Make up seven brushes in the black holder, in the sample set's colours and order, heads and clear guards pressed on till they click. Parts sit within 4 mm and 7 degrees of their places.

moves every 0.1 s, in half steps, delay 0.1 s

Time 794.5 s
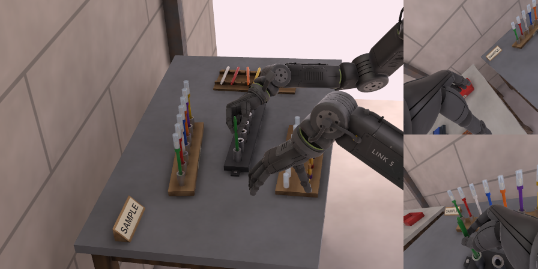C534 R501753628486550414401499515000t513531605i513548606m505537556r492534550l482534545e601747682 L520702502500600500598500478081t513510603i518411604m503410605r489410602l476412586e601691465

R501528502
R502522501
R502514501
hold
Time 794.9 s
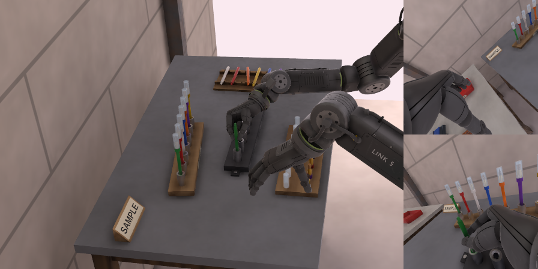C534 R501758628486550414401499515000t513531605i513548606m505537556r492534550l482534545e602748680 L520702502500600500598500478081t513510603i518411604m503410605r489410602l476412586e601691465

hold
hold
Rt500504499i501496499
R500502500498500501500t499500500i500500501
Rt500499500i500501500
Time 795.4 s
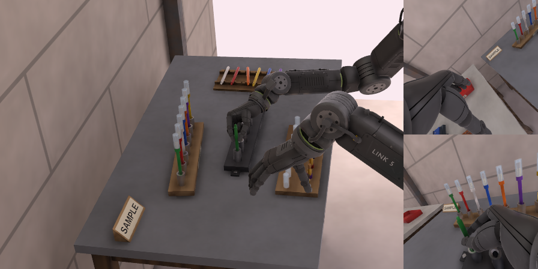C534 R501758628486550414401499515000t514531605i514549606m505537556r492534550l482534545e602748680 L520702502500600500598500478081t513510603i518411604m503410605r489410602l476412586e601691465

Rt500498500i500501499
Rt500498500i500502499
R502500501t500497500i499503500
Rt500494500i499506500m500500502r500500502l500500501
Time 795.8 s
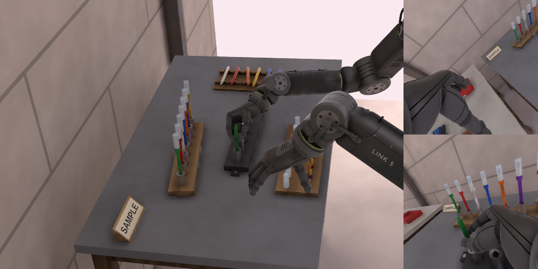C534 R500759628486549414401499515002t513529605i513550606m505537556r492534550l482534545e602748680 L520702502500600500598500478081t513510603i518411604m503410605r489410602l476412586e601691465

Ri499504500m500501503
Rt500497499m500501503r500501503l500500501
Rm500501503r500500502l500500501
Rt499500500l500500501
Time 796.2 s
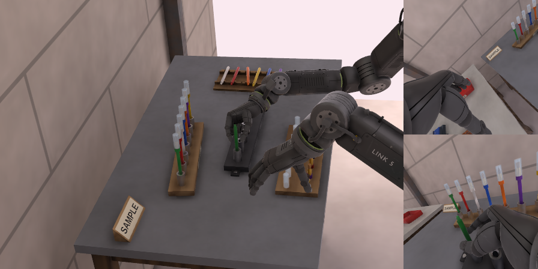C534 R501758628486549414401499515009t513524605i512555606m506538559r492535553l482534547e602748680 L520701502500600500598500478081t513510603i518411604m503410605r489410602l476412586e601691465

Rt499500500r500500501l500500501
R504494515m500500501r500500501l500500501
R507480542502500499500r500500501l500500501
R510472574512502499500r500499501l501499502
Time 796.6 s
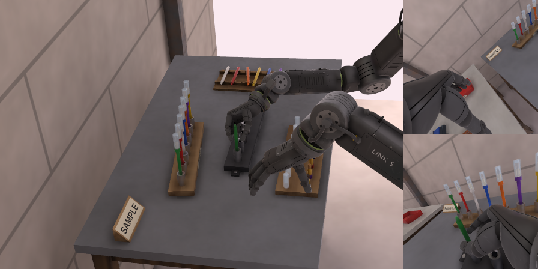C534 R501758629486549414401499515010t513524605i512555606m506538561r492535554l481534548e602748681 L520702502500600500598500478081t513510603i518411604m503410605r489410602l476412586e601691465

R510472601524502496500m500499501l501499502
R509480618535502493500
R506486623543502491500
R503492626547502489500m500500501
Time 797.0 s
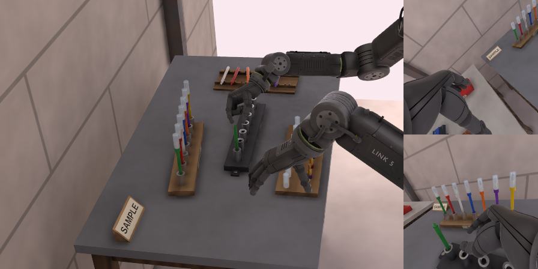C534 R502754647487562422401499516009t513524605i512555606m506537562r492534555l482533550e603742690 L520701503500600500598500478081t513510603i518411604m503410605r489410602l476412586e601691465

R503496626547504489500
R503500626547504489500
R502502624547504491500
R500502624547502491500
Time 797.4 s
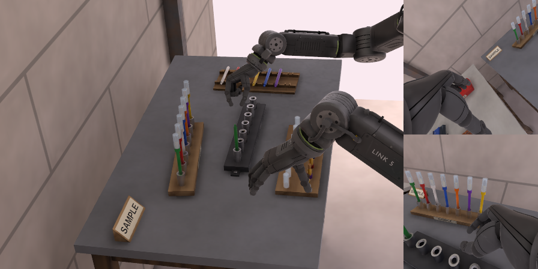C534 R502754669490581443402501518009t513524605i512555606m506537562r492534555l482533550e603733699 L520701503500600500598500478081t513510603i518411604m503410605r489410602l476412586e601691465

R500504624549502489500
R500506624549502489500
R502510622547504489500
R502510622547504491500
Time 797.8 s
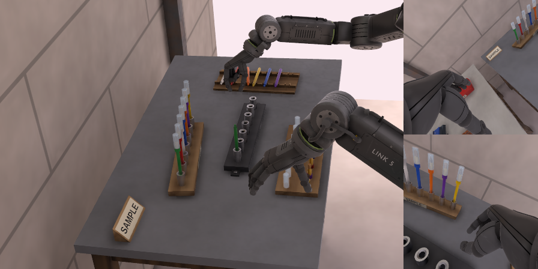C534 R502755692495595468402501520009t513524605i512555606m506537562r492534555l482533550e602726704 L520701503500600500598500478081t513510603i518411604m503410605r489410602l476412586e601691465

R501512620547504491500
R499514620549504491500
R499518620549504489500
R499522620547502489500
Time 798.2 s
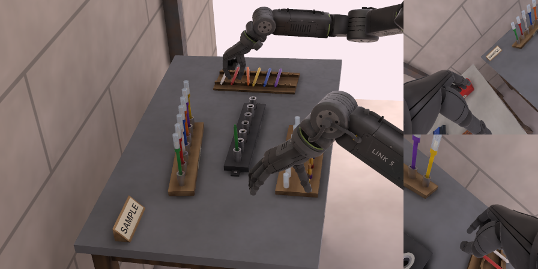C534 R502757714500600496403501522009t512524605i512555606m506537562r492534555l482533550e600721706 L520701503500600500598500478081t513510603i518411604m503410605r489410602l476412586e601691465

R501524618547502489500
R500528608540502493500
R500534591528502495500
R501532564516502498500
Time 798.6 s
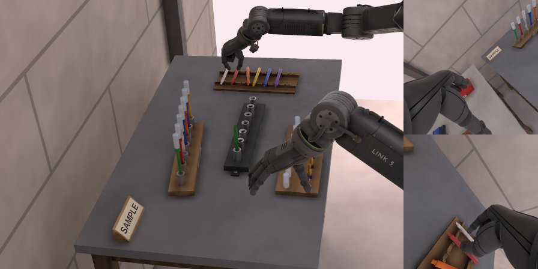C534 R502761735506598520403501524009t512524605i512555606m506537562r492534555l482533550e596718706 L520701503500600500598500478081t513510603i518411604m503410605r489410602l476412586e601691465

R501520533
hold
hold
hold
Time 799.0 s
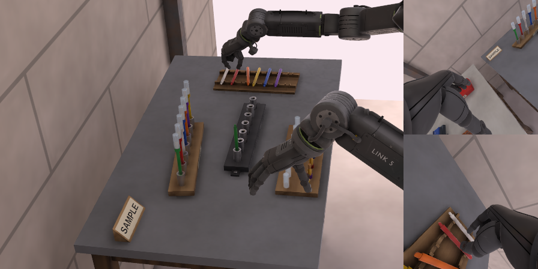C534 R502764741507597525403500524009t512524605i512555606m506537562r492534555l482533550e593718705 L520701503500600500598500478081t513510603i518411604m503410605r489410602l476412586e601691465

hold
R500502500
R502514499
R502534499
R501550498
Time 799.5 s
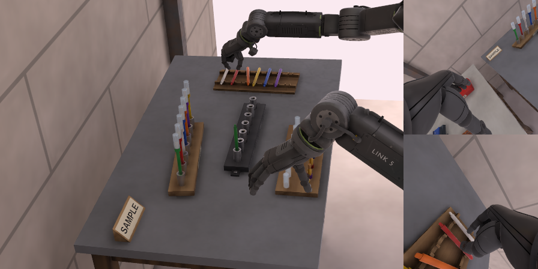C534 R502766741506597525403500524009t512524605i512555606m506537562r492534555l482533550e593718704 L520701503500600500598500478081t513510603i518411604m503410605r489410602l476412586e601691465

R501552498
R502540499
hold
hold
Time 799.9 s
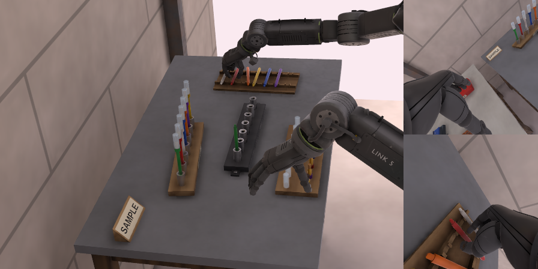C534 R502774741507597525403500524009t512524605i512555606m506537562r492534555l482533550e592721702 L520701503500600500598500478081t513510603i518411604m503410605r489410602l476412586e601691465

hold
Rt500505500i501494500
hold
Rt500505500i501493500
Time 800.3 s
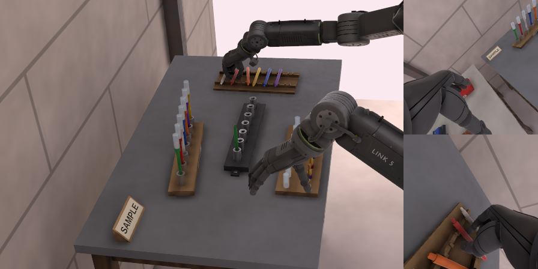C534 R502774741506597525403500524006t513526605i513552606m506537562r492534555l482533550e592721702 L520701503500600500598500478081t513510603i518411604m503410605r489410602l476412586e601691465

Rt500505500i501493500
Rt500505500i501494500
Rt500502499i500496498
Rt501506498i501492497m500500498r500500499l500500499
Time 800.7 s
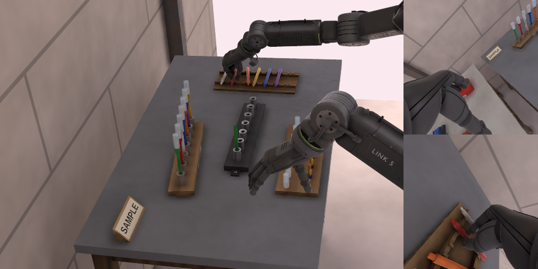C534 R502774741506597525403500524000t512530605i514548607m506537562r492534555l482533550e592721702 L520701503500600500598500478081t513510603i518411604m503410605r489410602l476412586e601691465

Rm500500497r500500497l500500498
R502488499t501509498i501492498
R502466499m500500497l501500498
R503444487492500502500t500508498r500500498l501500498e514478521
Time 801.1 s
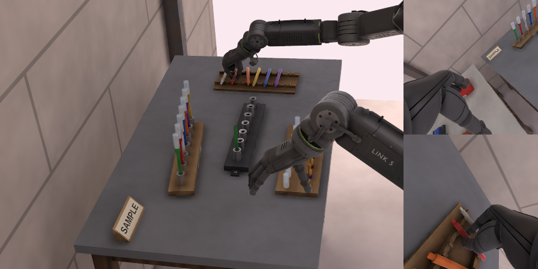C534 R502773741507597525403500524000t513530605i513547606m506537560r492534553l482533548e592721702 L520701503500600500598500478081t513510603i518411604m503410605r489410602l476412586e601691465

R503430466478500504500
R503428443467498507500m500500498r500501498
R505436426459498509500
R504448414455498510500t501507498m500500498l500501499
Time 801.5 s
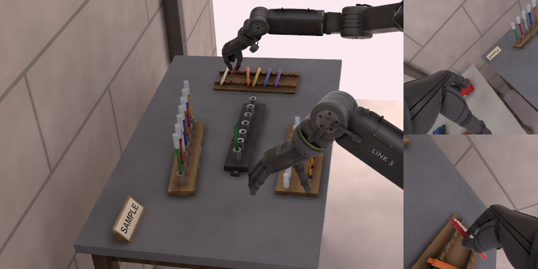C534 R502762734504599513403500524000t512530605i513547606m506537557r492534551l483533546e595718706 L520701503500600500598500478081t513510603i518411604m503410605r489410602l476412586e601691465

R505456410453498509500
R504464406451496509500
R504468406451496509500
R503474404451498509500
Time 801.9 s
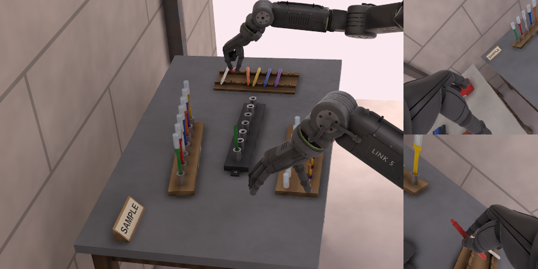C534 R503754718498599486403501522000t512530605i513547606m506537556r492534550l482534545e599718707 L520701503500600500598500478081t513510603i518411604m503410605r489410602l476412586e602691465

R503476402451498509500
R505478401451498509500
R504480400451496509500
R504484400453496511500
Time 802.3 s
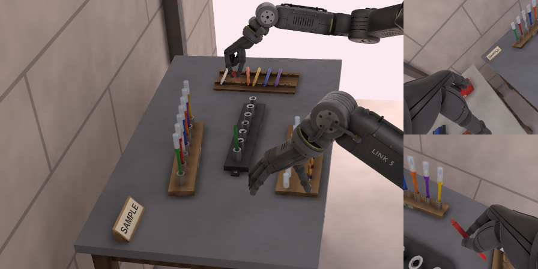C534 R503750700493591459402502521000t512530605i513547606m506537556r492534550l482534545e602722707 L520701503500600500598500478081t513510603i518411604m503410605r489410602l476412586e601691465

R503486402453498511500
R503488402453498509500
R502488400451498509500
R502490400451498509500
